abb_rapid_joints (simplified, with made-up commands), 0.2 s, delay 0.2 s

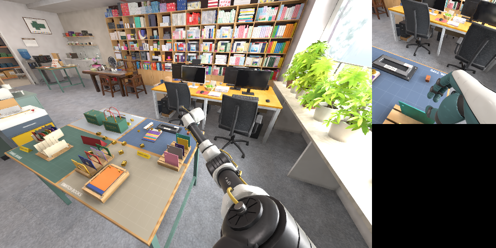R joints 36 41 67 19 -68 62, 570 -609 203, 38 19 -90, 38 -92 -4, 12, tips 15 33 124, 24 60 125, 7 61 125, -10 40 66, -21 39 60. Torso joints 428. Base. Head -46 32. Camera 56 -69 712, 59 -60 -54, -72 -70 0
MoveAbsJ [36.1,41.0,67.0,18.5,-68.2,61.6], v10, fine, tool0;
g_MoveTo 12.5;
Set_thumb [15.3,33.2,124.0];
Set_index [23.6,60.4,125.3];
Set_middle [6.6,61.0,125.0];
Set_ring [-9.8,40.5,65.9];
Set_little [-21.4,39.1,59.6];
Set_torso [428.0];
Set_base [0.0,0.0,0.0];
Set_head [-45.7,32.3];

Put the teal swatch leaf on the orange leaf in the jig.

MoveAbsJ [31.8,42.2,69.0,19.6,-66.4,63.9], v100, fine, tool0;
Set_index [23.4,61.0,125.2];
Set_middle [6.6,61.3,125.0];
Set_ring [-9.9,40.5,65.3];
Set_little [-21.5,39.3,59.0];
Set_head [-45.6,32.3];
